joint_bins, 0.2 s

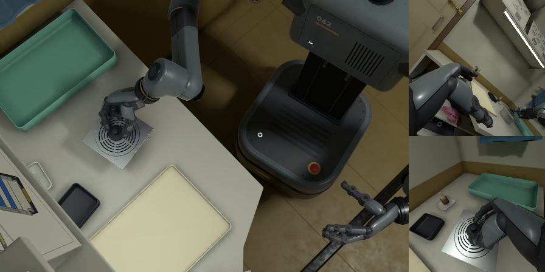R joints 1 51 -12 128 10 -95 136, 534 -374 103, 61 16 -77, 1 -98 -20, 17, tips 16 23 123, 26 70 124, 6 43 70, -13 40 63. L joints -34 60 -12 129 4 24 116, 413 182 144, 16 -98 -7, -98 -15 -16, 96, tips 17 13 122, 29 -106 124, 6 -107 125, -18 -107 121. Torso joints 592. Camera 745 34 1362, -24 -16 -96, -55 83 0

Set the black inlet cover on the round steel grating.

128 128 128 129 128 127 128 51 128 128 128 128 127 128 128 128 130 128 128 128 127 128 129 128 128 129 128 255 128 128 128 128 128 128 128 128 128 128 128 128 128
